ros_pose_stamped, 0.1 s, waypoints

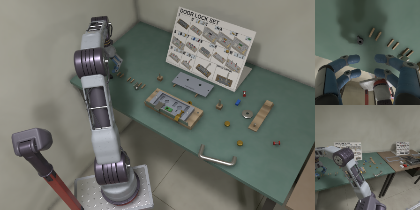R 866 -35 83, -20 5 -98, -31 -95 2, 29, tips 18 -23 131, 18 22 131, -18 22 131, -18 -23 131. Base. Camera -295 -185 1143, 64 -3 -77, -17 -98 -10
pose: {position: {x: 0.8660, y: -0.0354, z: 0.0830}, orientation: {x: -0.982, y: 0.158, z: 0.102, w: 0.008}}
gripper: {position: 0.0292}
thumb: {thumb_x: 0.0184, thumb_y: -0.0227, thumb_z: 0.1305}
index: {index_x: 0.0184, index_y: 0.0225, index_z: 0.1306}
middle: {middle_x: -0.0184, middle_y: 0.0225, middle_z: 0.1308}
ring: {ring_x: -0.0184, ring_y: -0.0228, ring_z: 0.1305}
base: {forward: 0.0000, left: 0.0000, turn_left: 0.000}

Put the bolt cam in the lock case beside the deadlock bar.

pose: {position: {x: 0.8825, y: -0.0229, z: 0.0571}, orientation: {x: -0.984, y: 0.145, z: 0.103, w: 0.016}}
gripper: {position: 0.0293}
thumb: {thumb_x: 0.0184, thumb_y: -0.0231, thumb_z: 0.1307}
index: {index_x: 0.0184, index_y: 0.0227, index_z: 0.1307}
middle: {middle_x: -0.0184, middle_y: 0.0227, middle_z: 0.1309}
ring: {ring_x: -0.0184, ring_y: -0.0231, ring_z: 0.1306}
